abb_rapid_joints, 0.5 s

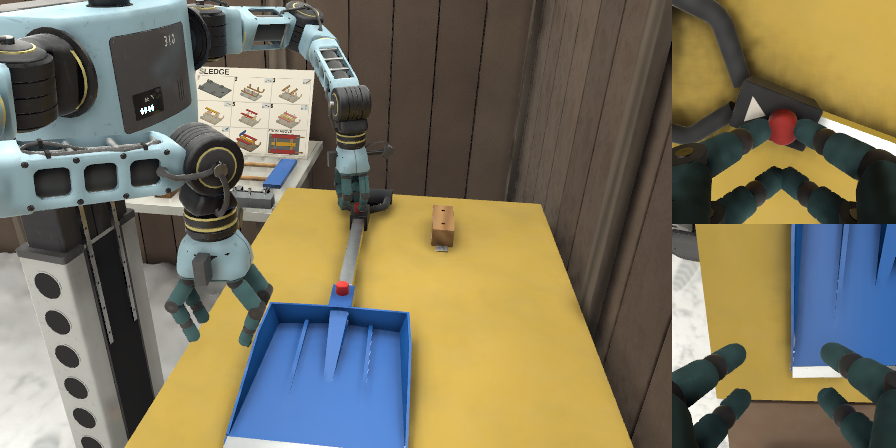R joints 81 80 -90 130 83 -84 41, 359 -286 981, 0 0 -100, 99 17 0, 50, tips 19 -33 130, 19 33 131, -19 33 131, -19 -33 131. L joints 87 71 -112 124 -106 70 -4, 372 268 905, 2 1 -100, 50 -87 0, 13, tips 19 13 130, 19 -16 130, -19 -6 127, -19 3 126. Torso joints 761. Base. Camera 659 -786 1409, -26 85 -45, 96 29 0
T_ROB_R: MoveAbsJ [80.5,80.0,-89.8,130.4,82.8,-84.1,41.2], vmax, fine, tool0;
T_ROB_R: g_MoveTo 50.0;
T_ROB_R: Set_thumb [18.6,-33.3,130.4];
T_ROB_R: Set_index [18.6,32.9,130.9];
T_ROB_R: Set_middle [-18.6,32.8,130.9];
T_ROB_R: Set_ring [-18.6,-32.7,130.7];
T_ROB_L: MoveAbsJ [87.3,70.9,-111.7,123.7,-105.9,70.3,-4.3], vmax, fine, tool0;
T_ROB_L: g_MoveTo 13.0;
T_ROB_L: Set_thumb [19.1,13.5,129.7];
T_ROB_L: Set_index [18.6,-15.7,130.5];
T_ROB_L: Set_middle [-18.6,-5.9,127.0];
T_ROB_L: Set_ring [-18.6,3.2,126.5];
Set_torso [761.3];
Set_base [0.0,0.0,0.0];

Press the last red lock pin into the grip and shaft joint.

T_ROB_R: MoveAbsJ [80.6,80.2,-89.7,130.7,82.9,-84.1,41.3], vmax, fine, tool0;
T_ROB_R: g_MoveTo 50.4;
T_ROB_R: Set_thumb [18.5,-33.5,130.4];
T_ROB_R: Set_index [18.6,33.1,130.9];
T_ROB_R: Set_middle [-18.6,33.1,130.9];
T_ROB_R: Set_ring [-18.6,-32.9,130.7];
T_ROB_L: MoveAbsJ [87.1,71.2,-111.6,123.6,-105.0,70.2,-4.9], vmax, fine, tool0;
T_ROB_L: g_MoveTo 3.5;
T_ROB_L: Set_thumb [19.1,14.6,129.7];
T_ROB_L: Set_index [18.6,-16.9,130.5];
T_ROB_L: Set_middle [-18.6,-7.0,127.0];
T_ROB_L: Set_ring [-18.6,4.3,126.5];
Set_base [-0.1,0.1,0.0];
